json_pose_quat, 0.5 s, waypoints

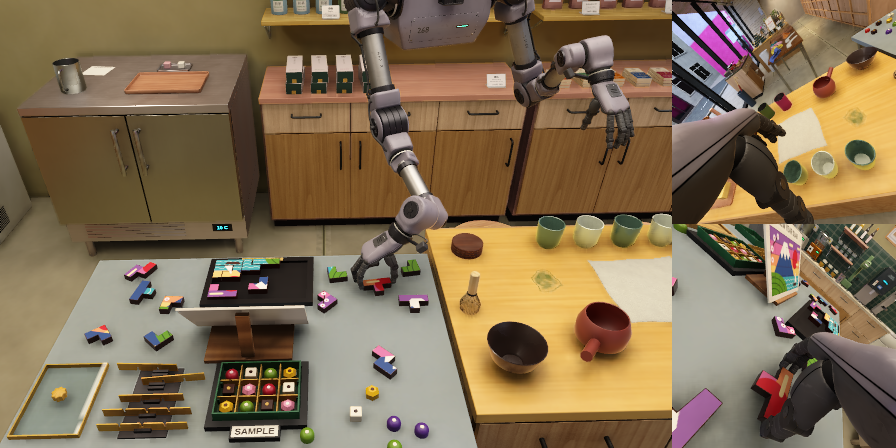R 490 -343 24, 0 0 -100, -16 -99 0, 71, tips 15 2 125, 24 88 126, 5 88 125, -11 40 62, -27 38 56. L 419 321 311, 0 0 -100, -100 0 0, 96, tips 15 12 123, 26 -105 124, 5 -106 125, -16 -106 122, -40 -102 103. Base. Camera 1484 -755 953, -79 24 -57, 30 95 -1
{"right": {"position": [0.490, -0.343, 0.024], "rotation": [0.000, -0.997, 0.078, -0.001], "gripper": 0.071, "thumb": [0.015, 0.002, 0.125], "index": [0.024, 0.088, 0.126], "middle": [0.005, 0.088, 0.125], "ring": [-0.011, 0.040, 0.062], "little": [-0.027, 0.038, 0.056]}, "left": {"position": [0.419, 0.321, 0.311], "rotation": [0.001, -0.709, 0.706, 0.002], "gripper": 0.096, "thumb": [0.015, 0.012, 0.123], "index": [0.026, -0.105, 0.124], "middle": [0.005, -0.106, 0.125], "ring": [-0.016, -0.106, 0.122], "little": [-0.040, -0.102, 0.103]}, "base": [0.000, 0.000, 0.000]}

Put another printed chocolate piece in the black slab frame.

{"right": {"position": [0.485, -0.344, 0.050], "gripper": 0.056, "thumb": [0.016, 0.010, 0.126], "index": [0.024, 0.083, 0.126], "middle": [0.005, 0.084, 0.125], "ring": [-0.011, 0.041, 0.057], "little": [-0.027, 0.039, 0.052]}}
